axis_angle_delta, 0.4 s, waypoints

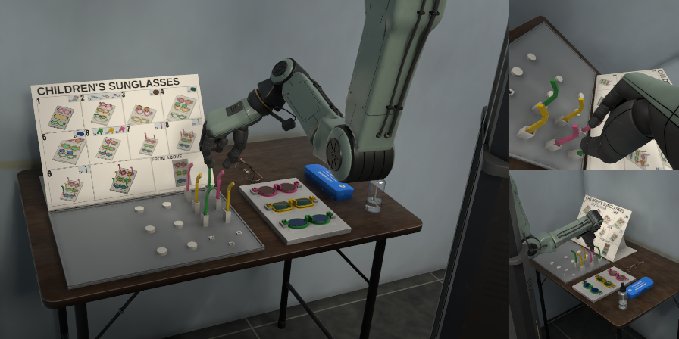R 475 -281 134, 22 -15 -96, 84 54 10, 8, tips 19 36 149, 21 73 150, 8 53 89, -13 48 80. Base. Camera 8 897 722, 27 -86 -43, -94 -33 6

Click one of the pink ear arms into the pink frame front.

position: -0.2 0.3 -2.7; rotation: -0.14 -0.08 0.99 3.0; gripper: 0.0; thumb: 0.1 0.9 -0.3; index: 0.2 -1.0 -0.3; middle: 0.0 0.0 -0.3; ring: 0.0 0.1 -0.3
base: 0.0 0.0 0.0
